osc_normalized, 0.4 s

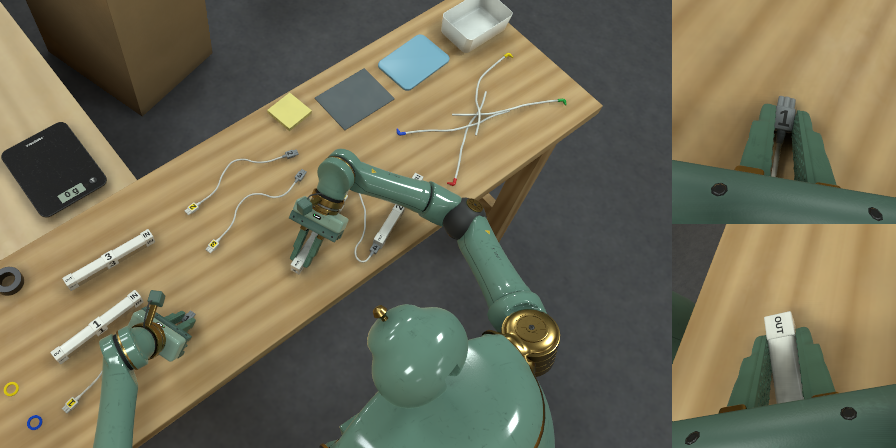R 583 -15 24, -32 65 -70, 90 44 0, 21. L 598 259 16, 26 -61 -75, -92 -39 -1, 16. Camera 53 352 1414, 36 -30 -88, -56 -82 6

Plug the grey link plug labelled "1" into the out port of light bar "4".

[0.000, -0.001, 0.000, 0.000, 0.000, 0.000, 0.99, -0.002, 0.001, 0.040, 0.000, 0.000, 0.000, 1.00]
